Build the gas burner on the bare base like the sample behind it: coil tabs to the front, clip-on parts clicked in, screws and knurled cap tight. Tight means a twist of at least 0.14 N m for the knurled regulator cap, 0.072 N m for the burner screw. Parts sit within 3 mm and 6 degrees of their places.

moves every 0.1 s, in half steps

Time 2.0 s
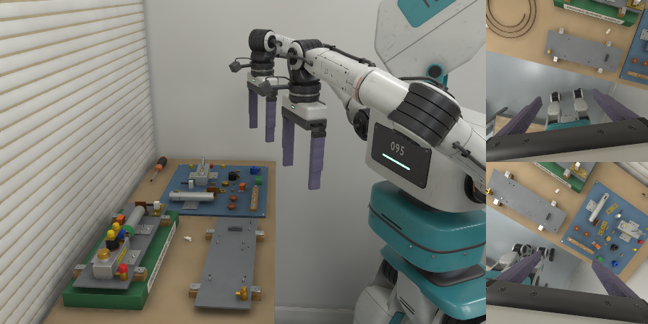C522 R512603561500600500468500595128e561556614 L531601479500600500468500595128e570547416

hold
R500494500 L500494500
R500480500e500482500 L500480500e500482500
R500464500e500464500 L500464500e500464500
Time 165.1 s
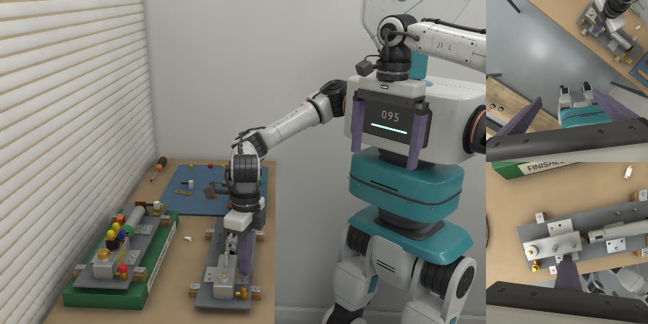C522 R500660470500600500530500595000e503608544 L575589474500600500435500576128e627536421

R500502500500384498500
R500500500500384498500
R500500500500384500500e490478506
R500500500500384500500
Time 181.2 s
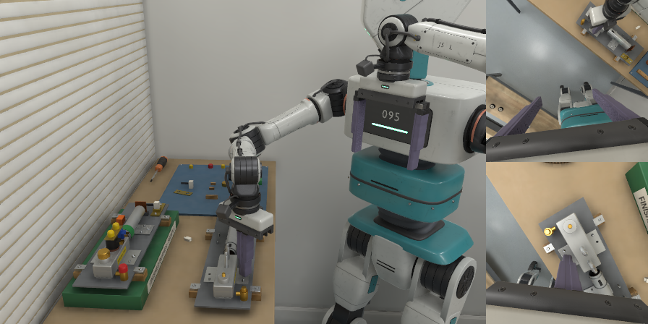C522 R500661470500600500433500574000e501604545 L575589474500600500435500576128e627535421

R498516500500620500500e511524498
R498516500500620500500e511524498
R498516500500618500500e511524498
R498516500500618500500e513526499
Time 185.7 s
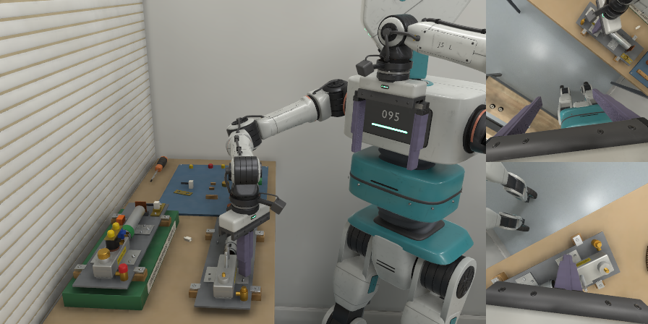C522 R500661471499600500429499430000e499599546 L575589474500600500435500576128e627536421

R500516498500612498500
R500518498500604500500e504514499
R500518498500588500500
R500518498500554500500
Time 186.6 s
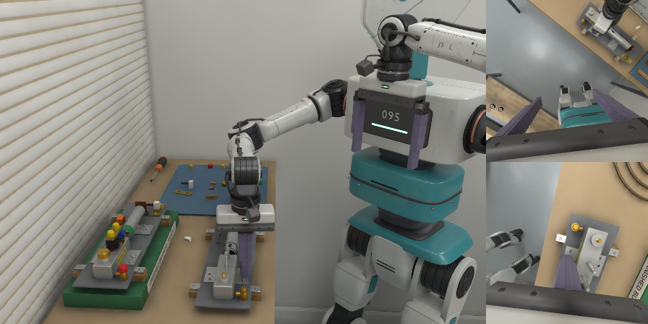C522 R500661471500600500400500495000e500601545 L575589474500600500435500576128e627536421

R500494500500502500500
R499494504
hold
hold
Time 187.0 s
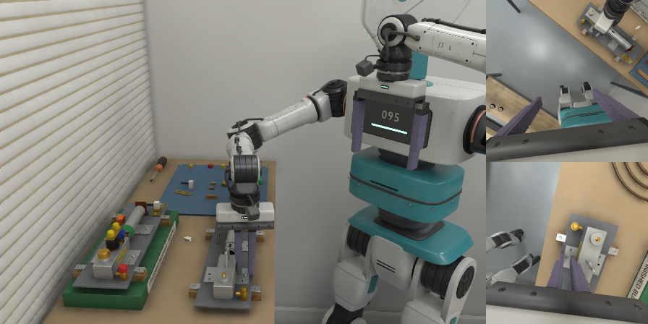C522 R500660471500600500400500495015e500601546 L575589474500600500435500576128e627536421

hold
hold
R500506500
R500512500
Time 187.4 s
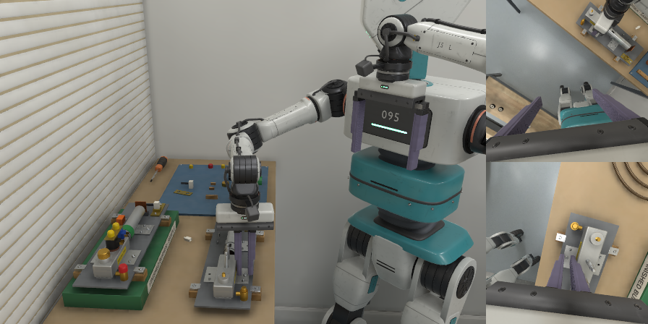C522 R500661471500600500400500496015e500601546 L575589474500600500435500576128e627536421

R500516500
R500516500
R500512500
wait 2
R500514500500500500485
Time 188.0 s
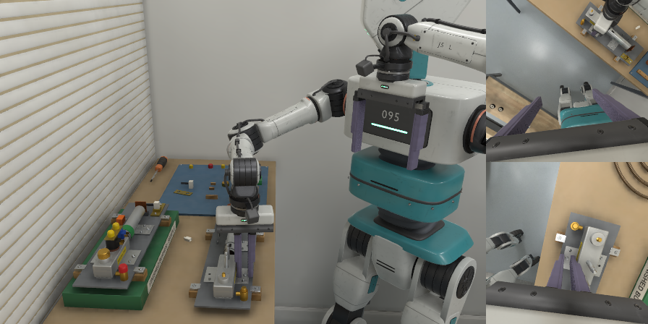C522 R500662471500600500400500496015e500602546 L575589474500600500435500576128e627536421

hold
hold
hold
hold
hold
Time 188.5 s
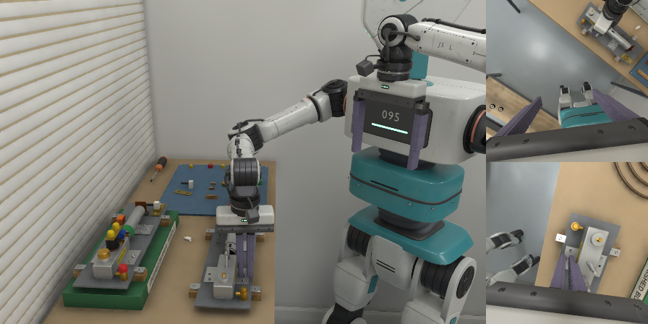C522 R500662471500600500400500496008e500602546 L575589474500600500435500576128e627536421

R500514502500516500500
R500514500500544500500
R502514500500570500500
R502514500500586500500
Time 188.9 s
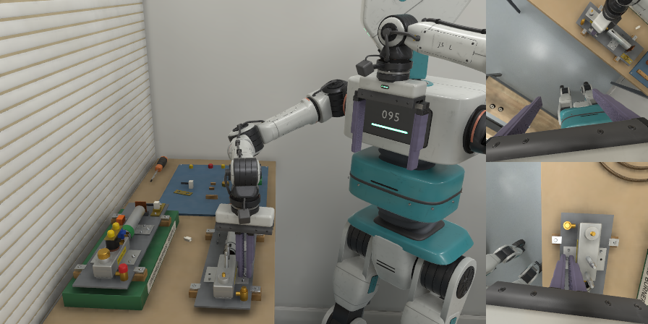C522 R500662471500600500403500524008e500603546 L575589474500600500435500576128e627536421

R502514500500592500500
R502514500500592500500e506514499
R502514499500588500500e506512499
R502514499500582500500
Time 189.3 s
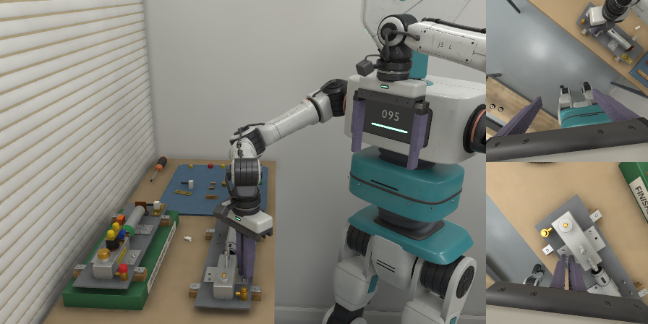C522 R501662471500600500438500578008e502605545 L575589474500600500435500576128e627535421

R500514498500560500500
R500514500500530500500
hold
hold
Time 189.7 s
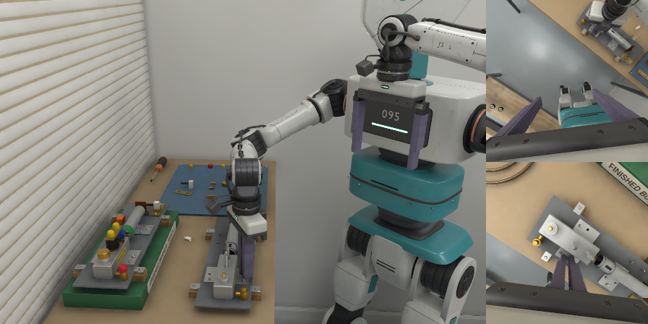C522 R501662471500600500461500592008e502607545 L575589474500600500435500576128e627535421

R500514500500502500510
R500514500500500498507
hold
hold
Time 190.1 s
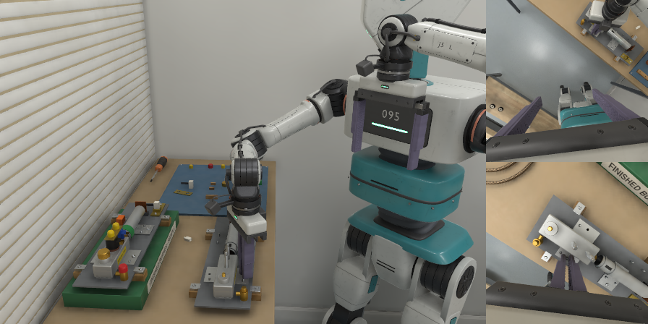C522 R501662470500600500461500592013e502607545 L575589474500600500435500576128e627535421

hold
hold
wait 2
R499492504
R501468506
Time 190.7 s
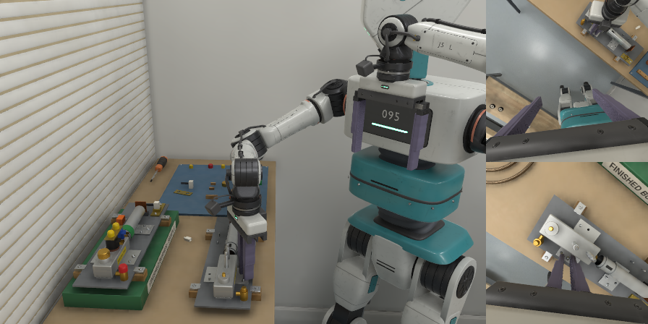C522 R501662471500600501461500592015e502607544 L575589474500600500435500576128e627535421

R500440518e480466516
R503432540e466444539
R504448577500498500500e459446577
R506472611500496500500e462460608
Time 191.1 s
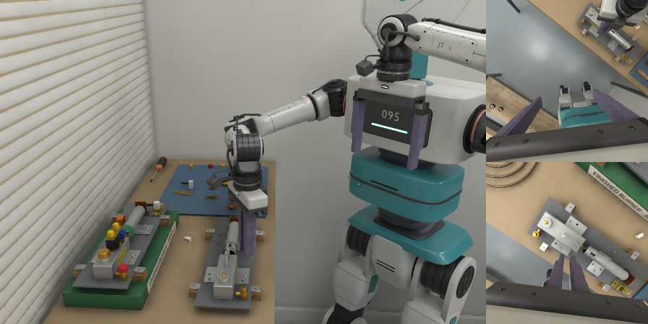C522 R501649480499600500461500592015e496597553 L575589474500600500435500576128e627535421

R509490627e475482623
R510496630502496499500e489494625
R511500628502496499500e501494626
R509500627502496499500e511488628
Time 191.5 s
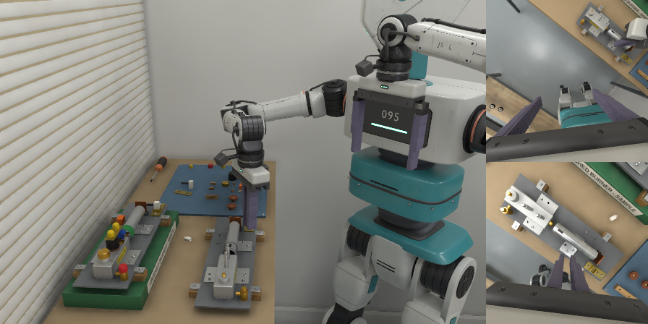C522 R503648507499600499459500591015e493594581 L575589474500600500435500576128e627535421

R508502629502496499500
R508504629502494499500
R509504627
R509504627502496499500
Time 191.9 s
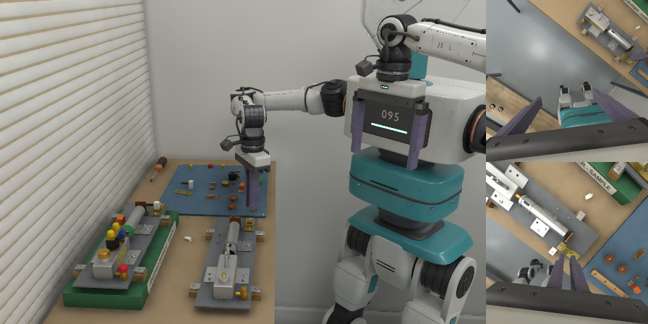C522 R505648534499600499455500590015e500589610 L575589474500600500435500576128e627536421

R511504628502494499500
R509504627
R509504627500496498500
R509504627500496498500
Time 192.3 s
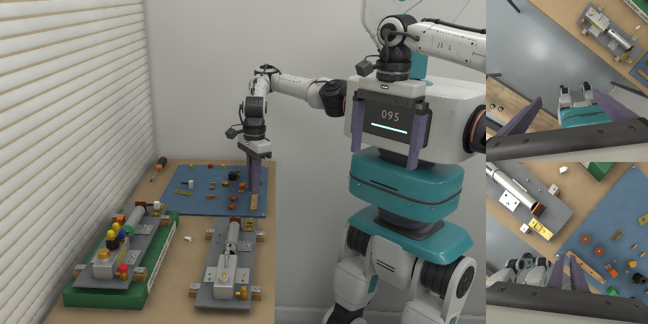C522 R507649562500600499452501588015e522573636 L575589474500600500435500576128e627536421

R509508627502496500500
R507512625502496500500
R506514611e607452526
R505518592e579470513
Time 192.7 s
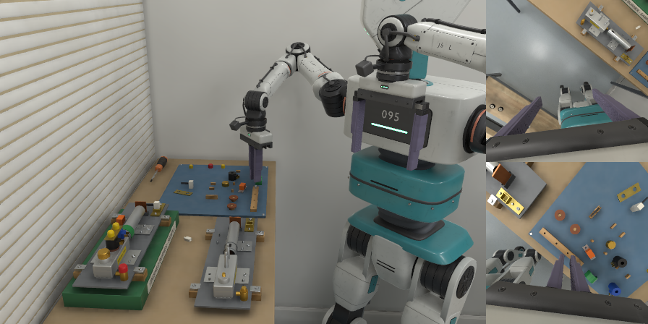C522 R508651588500600499450501587015e549558646 L575589474500600500435500576128e627535421

R503524564502498500500e546484505
R502526542
R499524520
R501520506
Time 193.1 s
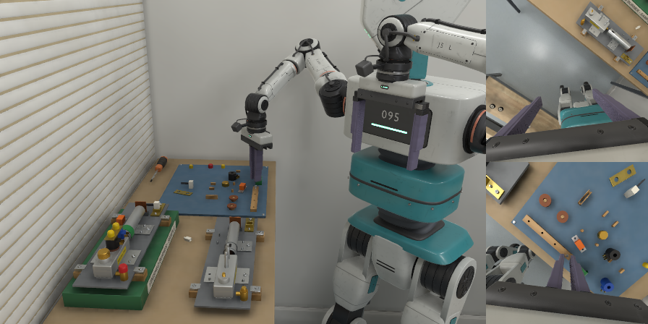C522 R509657598500600500449500586015e555555647 L575589474500600500435500576128e627536421

R500512500
R500506500
hold
hold
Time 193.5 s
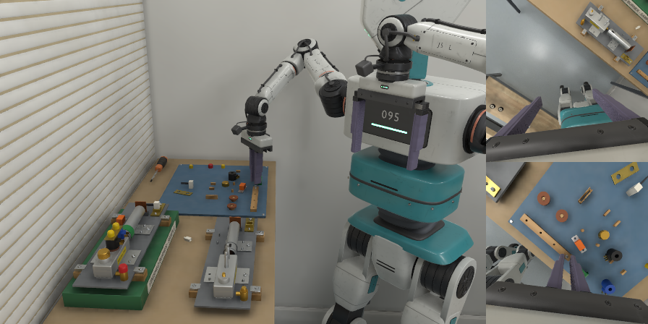C522 R509659598500600500449500586015e554556647 L575589474500600500435500576128e627536421

hold
R500508498
R500516498
R500520500
R500518500
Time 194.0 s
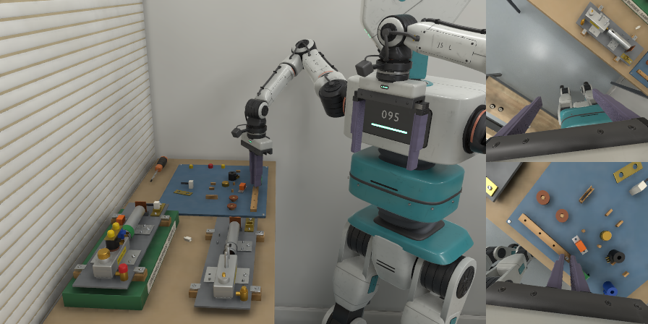C522 R509661598500600500449500586015e553556646 L575589474500600500435500576128e627536421

R500512500
R500506500
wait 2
R500500500500500500485
hold
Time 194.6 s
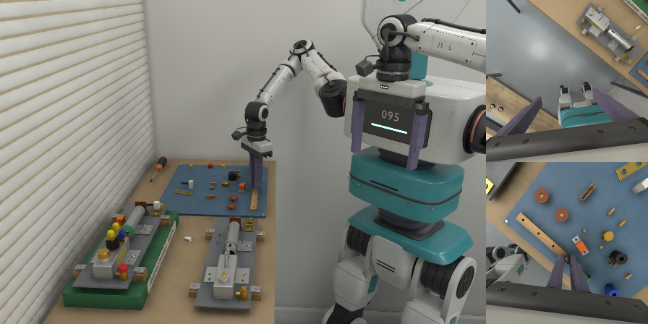C522 R509663598500600500449500586015e551557646 L575589474500600500435500576128e627536421

hold
hold
hold
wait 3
R500478500
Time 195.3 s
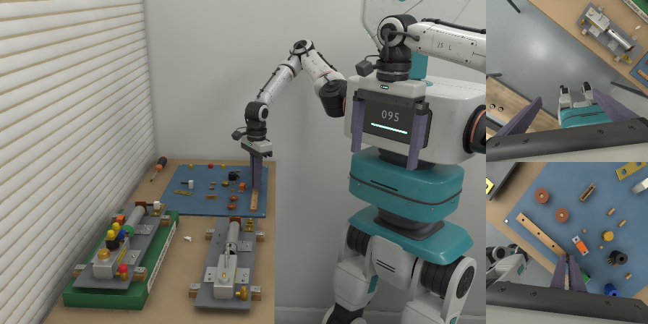C522 R509663598500600500449500586008e551557646 L575589474500600500435500576128e627536421

R500454498500498500500
R497432487500490500500e524496504
R492424471500476498500e507506504
R483442432500450498500
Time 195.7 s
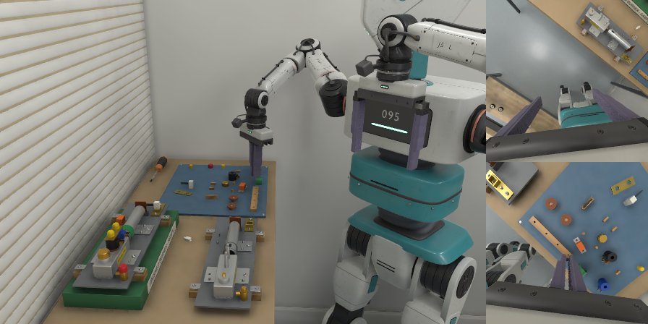C522 R508650595500600500442500581008e556556647 L575589474500600500435500576128e627535421

R474466395500426498500
R470482378500412500500
R470490376498406500500
R472496378498402500500
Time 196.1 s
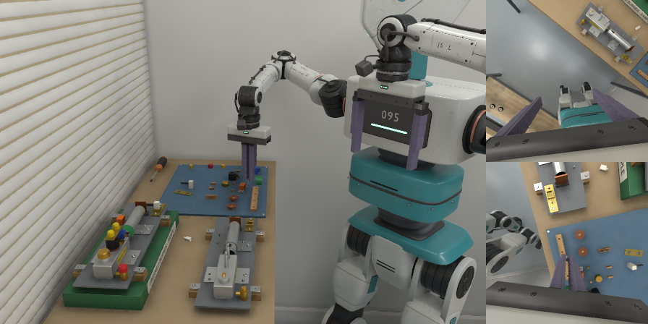C522 R502644571500600501405500532008e529567640 L575589474500600500435500576128e627536421

R471498382498400500500
R472500384498402501500
R473500389500402502500e413568399
R475498391500400502500
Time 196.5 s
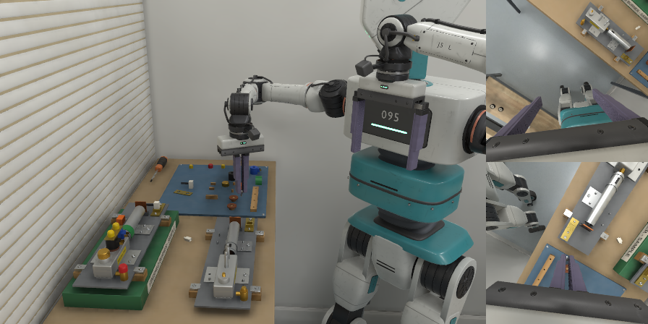C522 R496644546501600500409501459008e506585620 L575589474500600500435500576128e627535421

R473498391500400502500
R475502391498400501500
R475500389498400501500
R475500389498400501500
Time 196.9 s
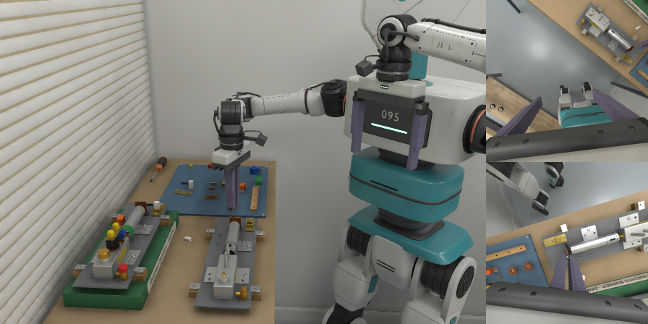C522 R491644522500600500461501408008e495593595 L575589474500600500435500576128e627535421

R474500387500402502500
R472502384498402501500
R471504380498400501500e496488390
R470508378498402501500
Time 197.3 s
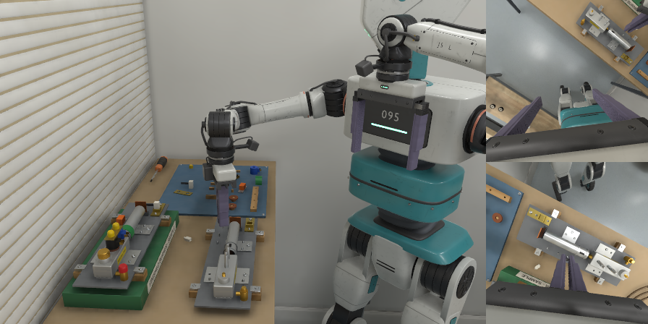C522 R485644497501600501534501406008e492593569 L575589474500600500435500576128e627535421

R470512378498408501500
R472522393498424501500
R477528414498442501500
R485536449496464501500
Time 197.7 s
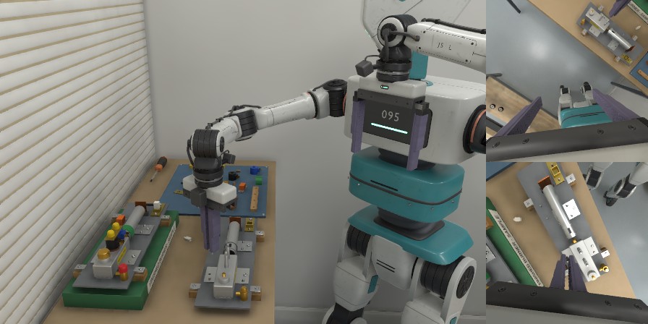C522 R480648474501600501580500440008e497591546 L575589474500600500435500576128e627535421

R493542480496484501500
R497538497498496501500
R498524500
R500514500500500500500
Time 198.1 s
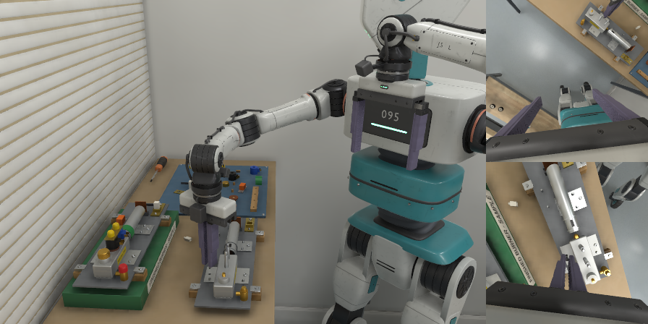C522 R479655472500600500584500446008e498593544 L575589474500600500435500576128e627535421

R500508502
hold
hold
hold
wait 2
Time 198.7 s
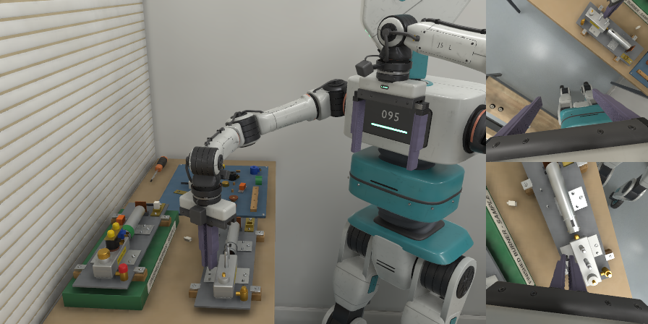C522 R479656472500600500584500446008e498594544 L575589474500600500435500576128e627535421

R499504498
R499510498
R498512500
R498508500
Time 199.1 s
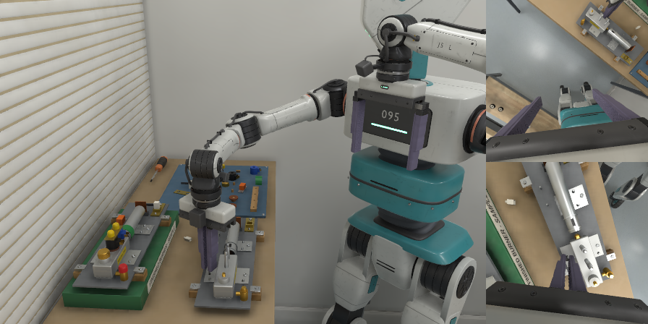C522 R478658472500600500584500446008e499595544 L575589474500600500435500576128e627535421

R500508500
R502510500
R502514500
R500516500
